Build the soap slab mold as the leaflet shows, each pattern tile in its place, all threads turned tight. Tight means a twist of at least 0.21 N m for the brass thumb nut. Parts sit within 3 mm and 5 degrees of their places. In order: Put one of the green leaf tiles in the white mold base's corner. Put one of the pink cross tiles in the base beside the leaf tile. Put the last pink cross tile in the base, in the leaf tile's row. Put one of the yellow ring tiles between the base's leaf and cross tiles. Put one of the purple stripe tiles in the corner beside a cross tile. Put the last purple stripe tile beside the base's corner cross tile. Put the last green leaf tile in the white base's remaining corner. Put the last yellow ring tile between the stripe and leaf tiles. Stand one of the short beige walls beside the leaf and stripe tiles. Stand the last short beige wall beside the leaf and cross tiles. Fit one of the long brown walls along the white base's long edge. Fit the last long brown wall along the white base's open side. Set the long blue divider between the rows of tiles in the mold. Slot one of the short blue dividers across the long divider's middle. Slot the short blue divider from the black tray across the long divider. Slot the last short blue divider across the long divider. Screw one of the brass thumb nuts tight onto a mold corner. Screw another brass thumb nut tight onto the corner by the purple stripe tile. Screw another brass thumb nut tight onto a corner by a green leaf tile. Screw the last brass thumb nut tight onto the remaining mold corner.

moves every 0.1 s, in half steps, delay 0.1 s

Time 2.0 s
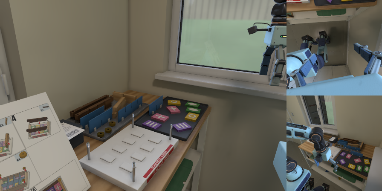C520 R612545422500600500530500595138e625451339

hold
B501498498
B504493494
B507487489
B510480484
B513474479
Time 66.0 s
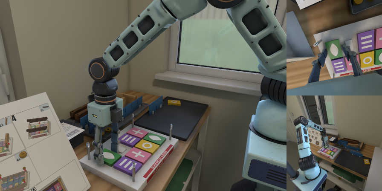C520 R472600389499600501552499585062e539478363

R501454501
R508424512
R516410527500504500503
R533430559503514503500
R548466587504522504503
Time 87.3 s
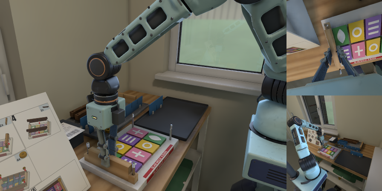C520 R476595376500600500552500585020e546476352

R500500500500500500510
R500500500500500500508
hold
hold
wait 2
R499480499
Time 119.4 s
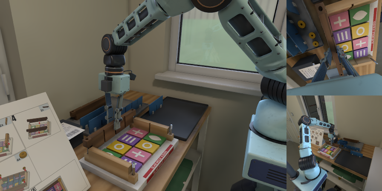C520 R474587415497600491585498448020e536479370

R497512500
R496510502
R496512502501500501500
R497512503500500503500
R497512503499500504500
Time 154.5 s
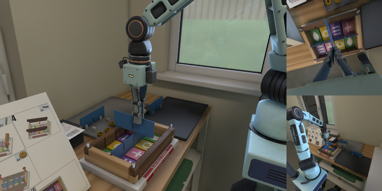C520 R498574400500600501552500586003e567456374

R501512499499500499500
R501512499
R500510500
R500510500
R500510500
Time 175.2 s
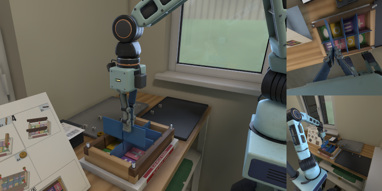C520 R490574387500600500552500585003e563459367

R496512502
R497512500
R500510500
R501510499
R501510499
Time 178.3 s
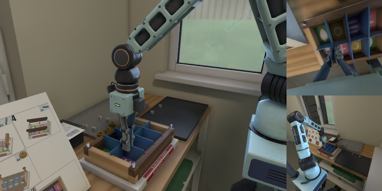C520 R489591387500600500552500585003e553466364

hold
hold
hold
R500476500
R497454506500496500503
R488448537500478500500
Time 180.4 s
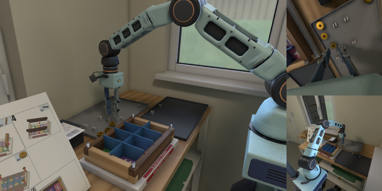C520 R467596456500600500420500560034e532489410

hold
hold
R500500500
hold
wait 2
R500514497
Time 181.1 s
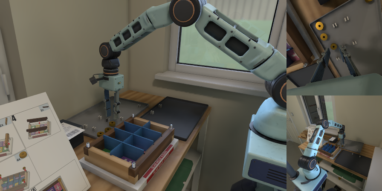C520 R467597455500600500421500561037e532489410

R501528496
R501532496
R501526499
R500524500
R500522500
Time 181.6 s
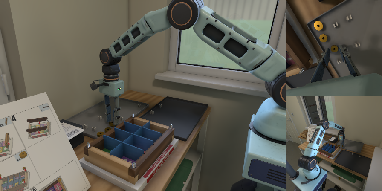C520 R467604455500600500421500561037e531491410

R500512500
hold
hold
R500500500500500500485
hold
hold
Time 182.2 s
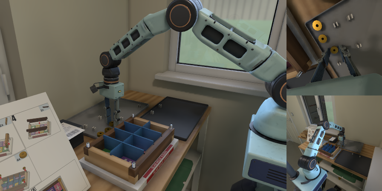C520 R467606455500600500421500561035e530493411

hold
hold
hold
R500478500500500500490e501492490
R500456494500496500500
R496438469501482499500
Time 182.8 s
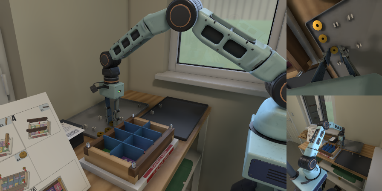C520 R467604455500600500421500561029e530492410

R491432441501464499500
R487442413500448500500
R486456396500438500500
R486466390501436499500
R483466390500436500500
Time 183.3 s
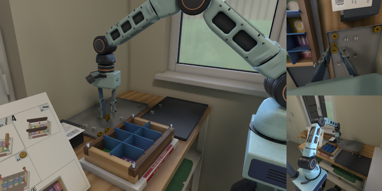C520 R464589437499600501404499527029e536481401

R484466392499434499500
R486466393499434499500e511484464
R483466390500436500500
R484468392500436500500
R486478396500436500500
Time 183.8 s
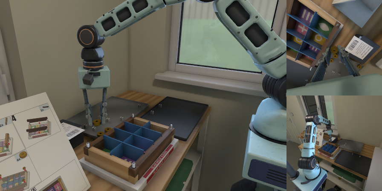C520 R460580406500600501406500466029e540475390

R485492406497442500500
R490514440497464500500
R497532479
R500524497
R500508500
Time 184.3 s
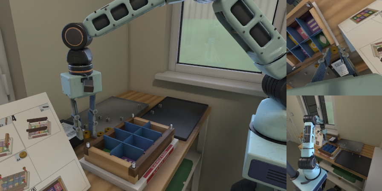C520 R457580387500600501428500431029e538476386

hold
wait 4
R501502501
R501506501
R501510501
R503510500
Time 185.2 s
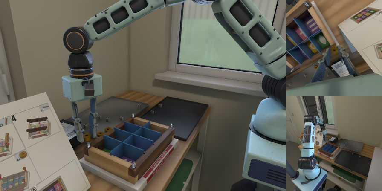C520 R457582387499600500427500431029e538476386

R503510500
R501510501
R501510501
R500510500
R500510500
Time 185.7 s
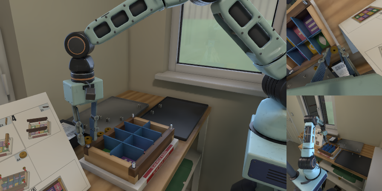C520 R457585387499600500427500431029e537477386

R500510500
R500508500
R500508500
R500508500
hold
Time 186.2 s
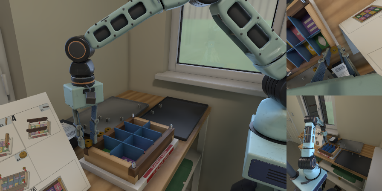C520 R457587387499600500427500431029e537478386

R500500500
hold
hold
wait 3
R500502500500548500506
R500502500499596499500
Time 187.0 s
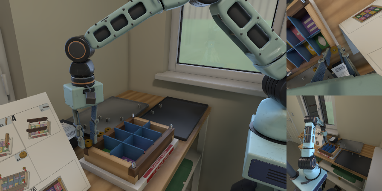C520 R457587387499600500427500431029e537478386

R500502500500614497500
R500502500501616499500
R500504500501616499500e498504463
R500504500500616500500
R500504500500614500500
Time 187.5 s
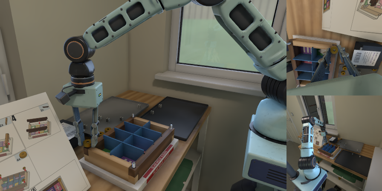C520 R458587387500600500403500525030e536478379

R500504500500616500500
R499504501501614499500e497510465
R499504501501616499500
R499504501500612500500
R499504501500614500500
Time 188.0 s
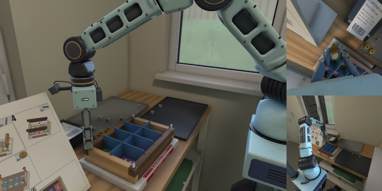C520 R458587387500600501478499598030e536480370

R499504501500616500500e497516465
R499504501500616500500
R499504501500616500500
R500504503501612499500
R500506503501614499500e495520466
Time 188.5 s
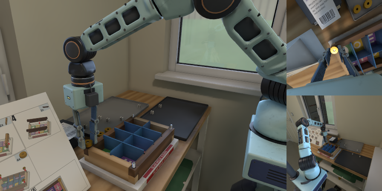C520 R458587387500600500576500565030e535483362

R500506503500614500500
R500506503500614500500
R500506503501608499500
R500504503501566499500
hold
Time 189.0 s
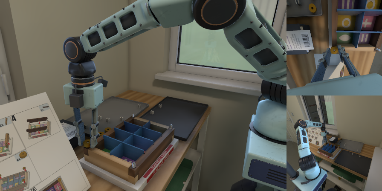C520 R457587387500600500594500465030e534488355

hold
hold
R500500500500500500500
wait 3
R500500500500500500510
R500500500500500500508
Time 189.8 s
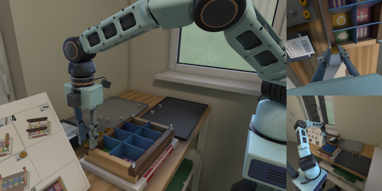C520 R457587387500600500589500455030e534488354

hold
hold
R500502500500482500500
R499504501500436500500
R500502503500400500500
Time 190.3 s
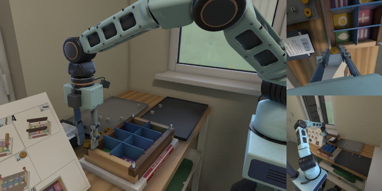C520 R457587387500600500594500466038e534488354

R500500503501390501500
R500500500501386501500e504484522
R500500500500386500500
R500500500500386500500
R500498500500384500500
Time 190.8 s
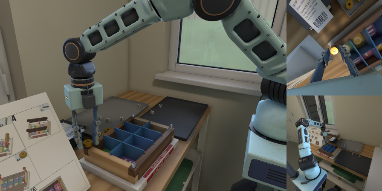C520 R457588387500600500575500566038e535484362

R501500499500388500500
R500500500500388500500e503490527
R500500500500386500500
R500498500500388500500
R500498500500386500500
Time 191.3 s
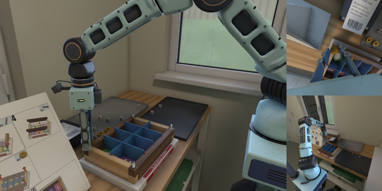C520 R457588387500600501478499598038e535480370

R500500500500384500500
R500500500500388500500e501496525
R500500500500386500500
R500500500500386500500
R499500501499386501500
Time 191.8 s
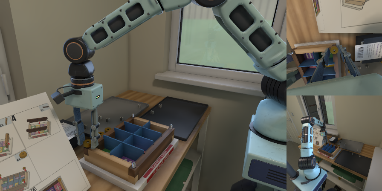C520 R458588387500600501403500526038e536479378

R500500500499388501500
R500500500500388500500e500500524
R500500500500404500488
R500500500500446500500
hold
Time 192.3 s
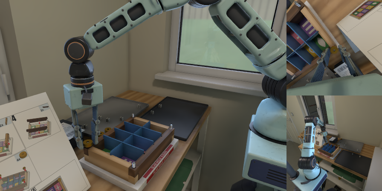C520 R457588387500600500423500436032e536478386

hold
R500500500500520500500
R500500500500562500500
R500500500500598500500
R500500500500612500500
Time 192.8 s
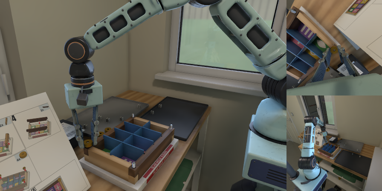C520 R457588387500600500408500461028e536478386

R500502500500612500500
R500502500500614500500e498504463
R500502500500612500500
R499502499501614499500
R499502499500614497500
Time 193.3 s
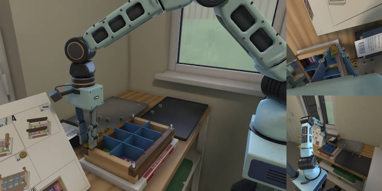C520 R458587387499600500422499562028e536478377

R497502500500614500500
R499502501500614500500e500508465
R499502501500612500500
R499502501500612500500
R499502501501612501500
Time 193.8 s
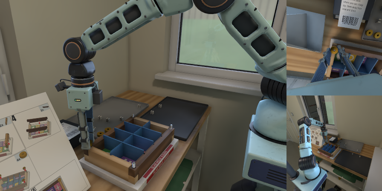C520 R458588387500600500518500598028e535481369

R499502501501614499500
R499502501501616499500e494518465
R500502503500614500500
R500502503500614500500
R500502503501612499500
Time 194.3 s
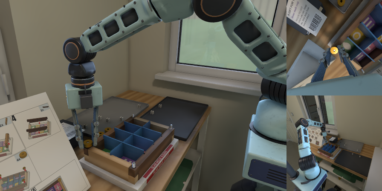C520 R457588387500600500595501530028e535484360

R500502503501614499500e497524465
R500502503501598499500
R500502503503550500500
R500502503501516501500
hold
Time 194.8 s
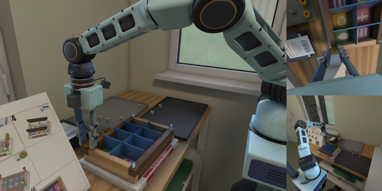C520 R457588387500600500590500455028e534489354

hold
R500502503501498499510
hold
R500502500
hold
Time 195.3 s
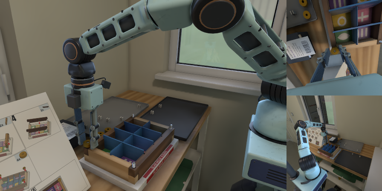C520 R457588388500600500589500455038e534489354

R500500497500482500500
R500500500500436500500
R500500500499400501500
R500498500499386501500
R500498500500384500500e504484525
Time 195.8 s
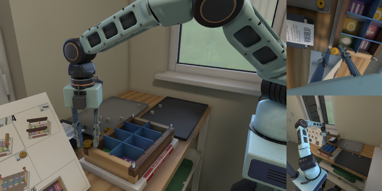C520 R457588387500600500600500506038e534486357

R500500500501384501500
R500500500500384500500
R500498500500384500500
R500500500500384500500
R500500500500386500500e503490527
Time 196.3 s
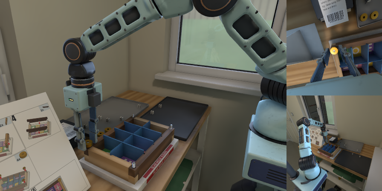C520 R457588387500600501540500592038e535482366

R500500500500384500500
R499498499500384500500
R500498500500386500500
R500500500500386500500
R500500500500386500500e503494527
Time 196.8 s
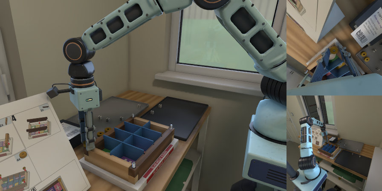C520 R457588387500600501437499577038e536479374

R500500500500386500500
R500500500500386500500
R499500501499384501500
R500500500499404501488
R501500501500450500500
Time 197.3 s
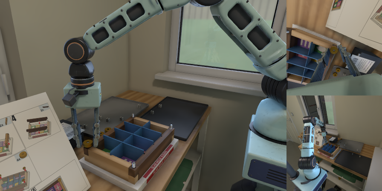C520 R457588387500600500402500481038e536478383

hold
R500500500
R500500500500520500500
R500500500500564500500e499500475
R500500500500600500500
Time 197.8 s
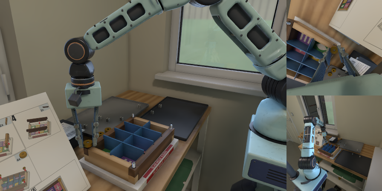C520 R457588387500600500402500479028e536478384

R500500500500614500500
R500502500500614500500
R499502499500614500500
R499502499500616500500e497510465
R497502500500614500500
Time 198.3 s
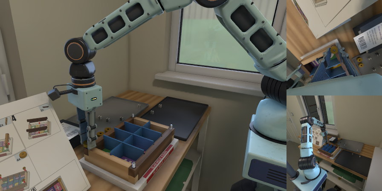C520 R458588387499600500435499576028e536479376

R497502500500616500500
R499502501500616500500
R499502501500614500500e494514465
R499502501500616500500
R499502501500616500500
